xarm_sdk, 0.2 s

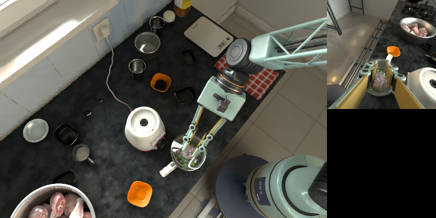R 522 -146 209, 38 60 -71, 84 -54 0, 25. Base. Camera 654 7 966, -5 -36 -93, -100 3 4
arm.set_servo_cartesian([521.8, -145.9, 208.8, 179.9, -45.1, 57.3])
arm.set_gripper_position(119)
base.move(0.0, 0.0, 0.0)

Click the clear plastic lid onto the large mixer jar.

arm.set_servo_cartesian([521.4, -143.7, 199.8, 179.9, -45.1, 57.3])
arm.set_gripper_position(50)
